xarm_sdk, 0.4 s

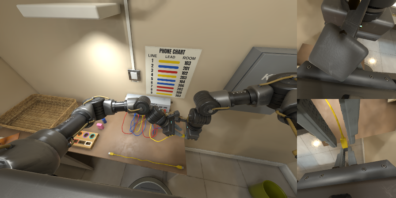R 416 -189 986, 0 0 -100, 100 -5 0, 10. L 420 -141 1016, -4 -76 -65, -100 6 -1, 25. Base. Camera 130 10 1571, 69 9 -71, 12 -99 0
right.set_servo_cartesian([416.3, -188.9, 985.8, 179.9, 0.2, 87.4])
right.set_gripper_position(81)
left.set_servo_cartesian([420.3, -140.6, 1015.9, -179.1, -49.2, -94.4])
left.set_gripper_position(191)
base.move(0.0, 0.0, 0.0)

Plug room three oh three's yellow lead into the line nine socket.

right.set_servo_cartesian([416.5, -189.1, 985.8, 179.9, 0.1, 87.4])
right.set_gripper_position(3)
left.set_servo_cartesian([420.0, -156.2, 985.4, -179.9, -50.1, -92.5])
base.move(0.2, 0.0, 0.0)
